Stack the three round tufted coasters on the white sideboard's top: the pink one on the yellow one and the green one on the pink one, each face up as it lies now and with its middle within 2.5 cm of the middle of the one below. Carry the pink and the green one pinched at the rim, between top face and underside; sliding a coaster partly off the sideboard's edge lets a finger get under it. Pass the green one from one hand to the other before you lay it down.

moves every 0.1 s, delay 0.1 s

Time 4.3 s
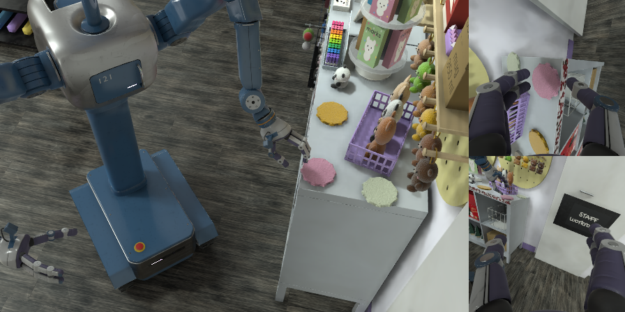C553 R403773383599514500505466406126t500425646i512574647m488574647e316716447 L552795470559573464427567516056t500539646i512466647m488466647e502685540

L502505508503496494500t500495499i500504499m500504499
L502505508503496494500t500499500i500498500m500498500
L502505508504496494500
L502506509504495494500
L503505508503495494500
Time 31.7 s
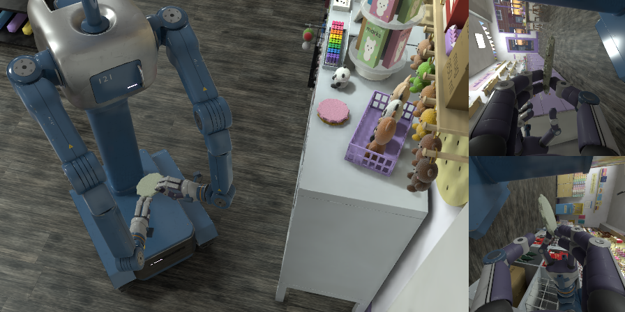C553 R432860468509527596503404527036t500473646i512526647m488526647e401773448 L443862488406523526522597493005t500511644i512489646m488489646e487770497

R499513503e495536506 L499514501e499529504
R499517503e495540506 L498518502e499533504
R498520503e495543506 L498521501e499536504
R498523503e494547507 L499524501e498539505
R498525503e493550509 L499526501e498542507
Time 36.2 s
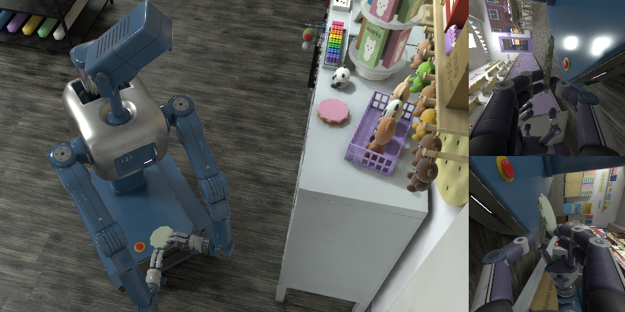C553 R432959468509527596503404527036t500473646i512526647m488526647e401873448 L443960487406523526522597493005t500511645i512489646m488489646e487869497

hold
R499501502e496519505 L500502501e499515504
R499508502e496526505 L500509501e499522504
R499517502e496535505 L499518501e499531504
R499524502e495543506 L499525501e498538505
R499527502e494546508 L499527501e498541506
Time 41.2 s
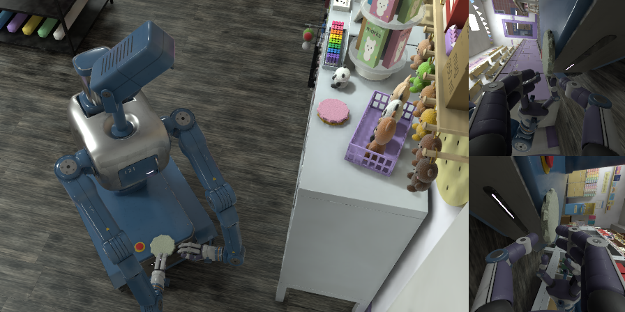C553 R433985479509527596503404527026t500478645i512521646m488521646e402896452 L454982485402516509516599500038t500528645i512473647m488473646e493897505

R500499515t500504501i500496501m500496501 L512485503500481501500
R500498509t500504500i500496500m500496500 L511485503501482501500
R500498505t500505500i500495500m500495500 L511485504501481501500
Rt500505500i500495500m500495500 L510485504501481501500
Rt500505500i500495500m500495500 L510486504501481501500
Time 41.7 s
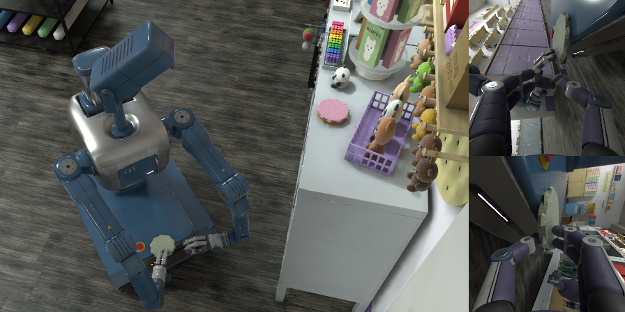C553 R434986484509528596503404527013t500485645i512515646m488515646e405894453 L460975485404514475513599506038t500528645i512473647m488473646e504886508

Rt500499500i500498500m500495500 L510485503501481501500
R499496501500500499500t500504498i500497499m500497499 L511485503501481501500
R499492501503500499500t500509496i500494497m500495497 L510485503501482500500
R501487500506501499500t500514494i500492496m500493496 L510485504501481500500
R506481496507505499500t500512495 L510485504501481500500
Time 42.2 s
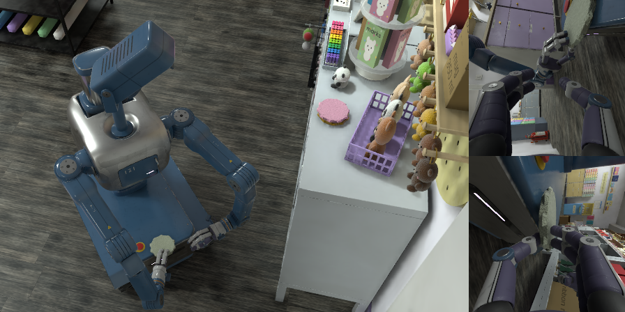C553 R434984483509525596502403525008t500487645i512513646m488513646e404894452 L466968486418515445510599512038t500528645i512473647m488473646e514878514

R513476491507509500500t500510496i500491497m500491497 L510484504501481501500
R521474485507513500500t500508497 L510484503501481501500
R526474482506516500500 L510484503501482500500
R529473480506518499500m500491496 L510484503501481500500
R530473480506519500500 L510484504501481500500
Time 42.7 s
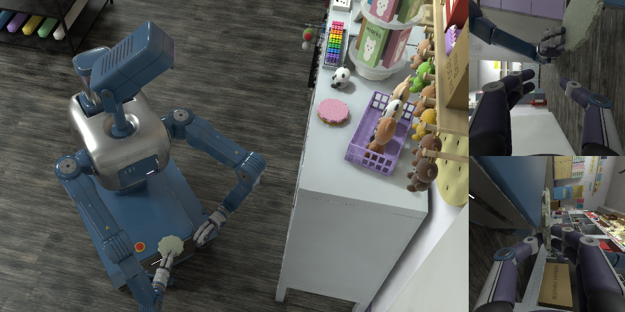C553 R444972476529514595506401513006t500489644i512512646m488512646e403891450 L472960487441516421504599517038t500528645i512473647m488473646e521872522

R530474480506519500500 L510484504502481500500
R529474480506518500500 L510483503502482500500
R530473479507518499500 L509484503502483500500
R530474479507518499500 L508487503501485499500
R527477482506517500500 L505492503501491499500
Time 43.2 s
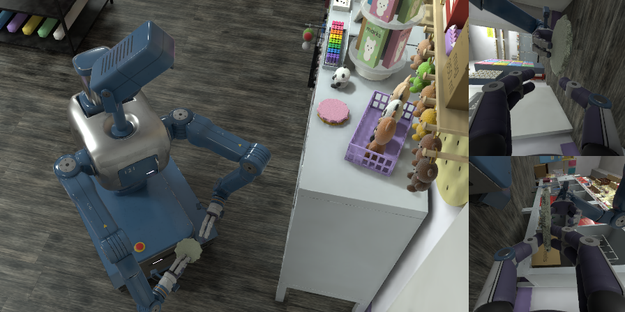C553 R461959464558503582507400499006t500489644i512512646m488512646e403884447 L478952488469519407498598521038t500528645i512473647m488473646e525868528

R522480485504514500500 L502496502500497500500
R514486491503509500500
hold
hold
hold
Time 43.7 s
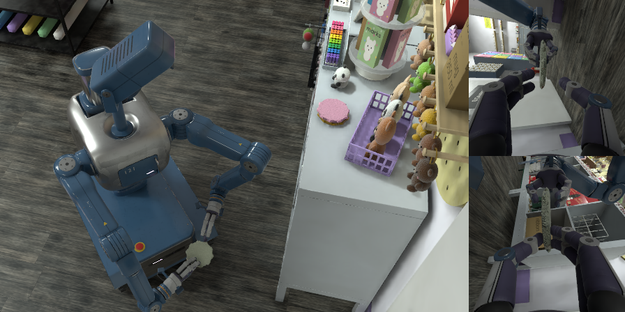C553 R469953458570499571507401492006t500489644i512512646m488512646e405879447 L479951488474519405498598521038t500528645i512473647m488473646e526867529

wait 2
R499494501e497509502 L499495501e496496493
R499487501e497502502 L499487501e496489493
R499478501e497493502 L500479501e497480495
R499472502e498487501 L500474502e499475498
R499473502e498487501 L500474501e499475497
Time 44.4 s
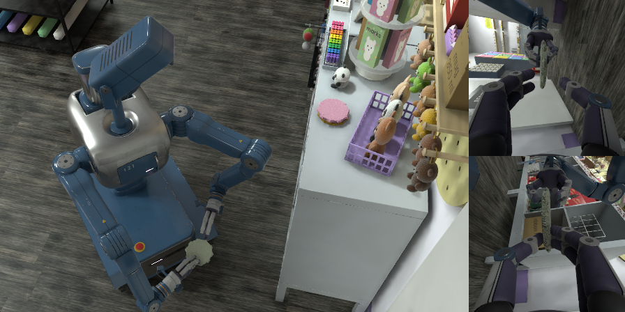C553 R469947458570499571507401492006t500489644i512512646m488512646e405875446 L479945488474519405498598521038t500528645i512473647m488473646e526863529

R499476501e498491501 L500476501e497477494
R499477501e497492502 L500477501e497478493
R499477501t500507498i500491496e497493502 L500479501e496479492
R499476502e498492502 L500478501e496478492
R499480502e497496502 L500480501e495481490
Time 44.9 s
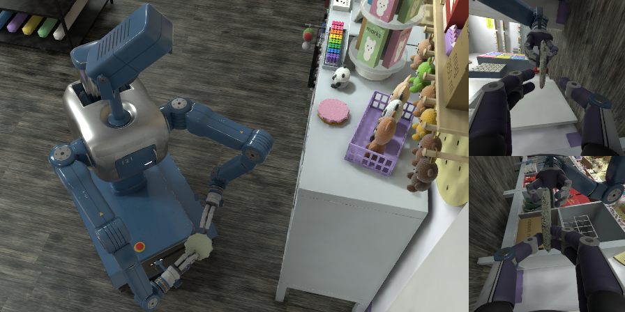C553 R469935458570499571507400493006t500489644i512512646m488512646e405862446 L479933488474519405498598521038t500528645i512473647m488473646e527851531

R499486502e496502503 L500486502e493486487
Le494494489
R499497501
hold
hold
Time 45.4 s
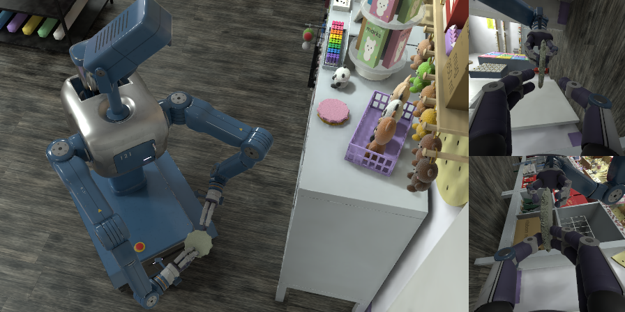C553 R469931458570499571507401492006t500489645i512512646m488512646e405857447 L479929488474519405498598521038t500528645i512473647m488473646e526845529

hold
L498498498t500495500i500505500m500504500
L497498494501500499500
L495498488502500498500t500495500i500505500m500504500
L493497485503500497500t500495500i500505500m500504500
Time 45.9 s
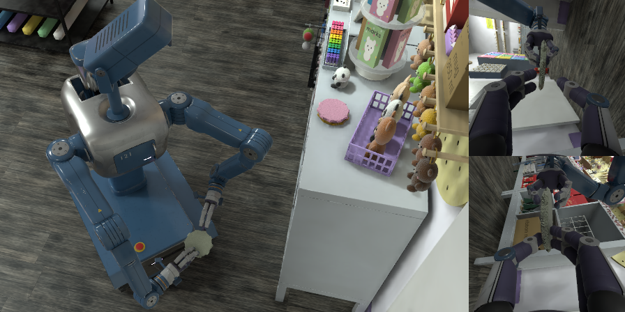C553 R469930458570499571507401492006t500489645i512512646m488512646e405857447 L478928486474520406499598521031t500524645i512477647m488476646e525844527

L493497484t500495500i500505500m500504500
L494497486502500498500t500495500i500505500m500504500
L496498491t500495500i500505500m500504500
L497498496501500499500t500495500i500505500m500504500
Lt500495500i500505500m500504500
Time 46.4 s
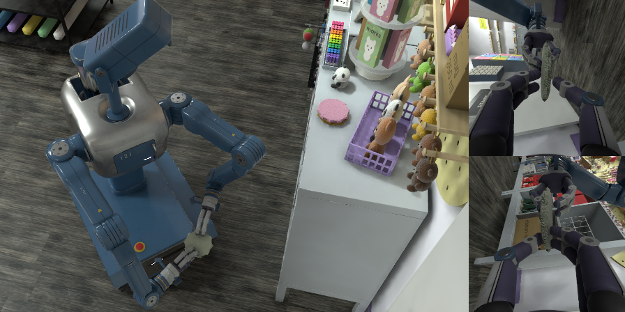C553 R469930458570499571507401492006t500489645i512512646m488512646e405857447 L475927479475525406502597525017t500517645i512484647m488481646e517840516

Lt500495500i500506500m500504500
Lt500495500i500506500m500504500
Rt500506497i500493497m500494497 Lt500498500i500503500m500504500
Rt500502499i500498499m500498499 Lt500501500i500500499m500504500
Rt500499500i500501500m500501500 Lm500504500
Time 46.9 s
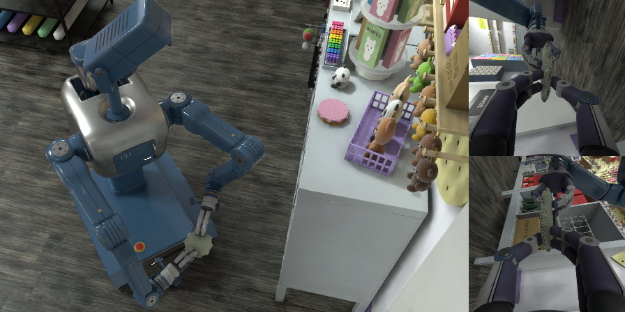C553 R469930458570499571507400493006t500488645i512511646m488512646e405857447 L475927479475525406502597525008t500512646i512488648m488486646e517840516

Rt500497500i500504500m500503500 Lt500496499i500504499m500501500
Rt500495500i500505500m500505500 Lt500491497i500508498m500502499
Rt500484500i500515500m500515500 Lt500486495i500510497m500505498
Ri500512500m500512500 Lt500486494i500511496m500508496
Rt500490500 Li500512495m500509496
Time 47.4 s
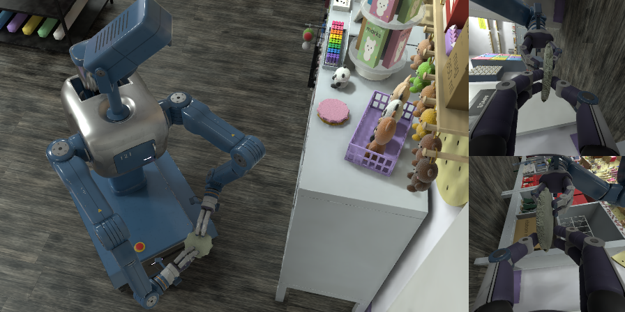C553 R469930458570499571507401492026t500478645i512521646m488521646e405857447 L475927479475525406502597525006t500511646i512489647m488487647e517840516

Rt500497500m500503500 Lm500510496
Lt500489495
hold
R498499498 L500499500
R496500493 L501498500
R493501486 L505495499500497499500
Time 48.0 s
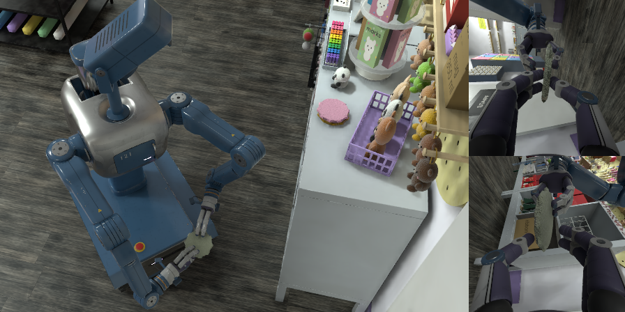C553 R469931458570499571507400493038t500472645i512527646m488526646e404857446 L475927478475525406502597525005t500510645i512489647m488488646e517840515

R491501480 L510491497499493498500
R488500475 L517485493498488497500
R485499472 L523479491498483496500
R482496471 L527477492498481495500
R480493473 L528477494499481494500
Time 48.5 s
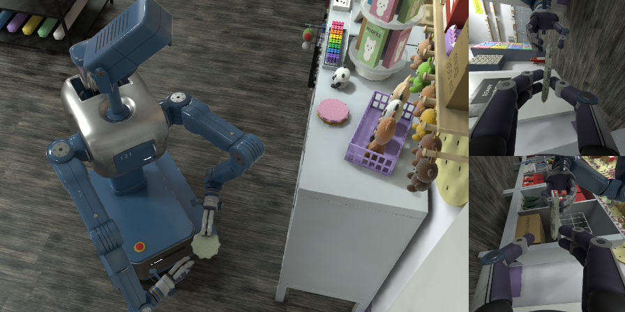C553 R464932446570499571507400493038t500472645i512527646m488526646e398863444 L482922475491524403502597524005t500510645i512489647m488488646e515835514

R481492476 L528477495499481493500
R483492480 L528477496499482492500
R489494490 L528477498499482492500
R494495499 L529476499499482492500
L529474500498481491500
